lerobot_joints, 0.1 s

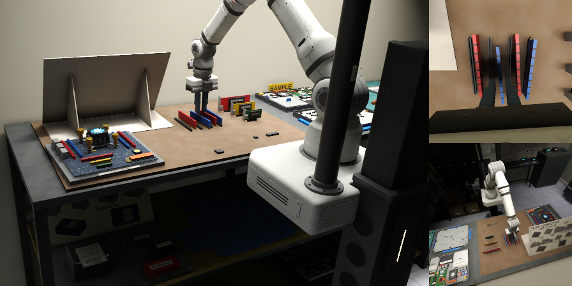R joints -9 42 96 -1 41 4, 623 92 920, 1 0 -100, 10 -100 1, 18. Torso joints 554. Base. Camera -696 832 1430, 78 -48 -39, -50 -86 6
{"j1.pos": -9.4, "j2.pos": 42.1, "j3.pos": 96.4, "j4.pos": -0.5, "j5.pos": 41.1, "j6.pos": 4.1, "grip.pos": 16, "t1.pos": 554.1, "forward.pos": 0.0, "left.pos": 0.0, "turn_left.pos": 0.0}

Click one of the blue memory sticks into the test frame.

{"j1.pos": -9.8, "j2.pos": 43.4, "j3.pos": 96.1, "j4.pos": -2.1, "j5.pos": 40.6, "j6.pos": 5.7, "grip.pos": 16, "t1.pos": 554.1, "forward.pos": 0.0, "left.pos": 0.0, "turn_left.pos": 0.0}
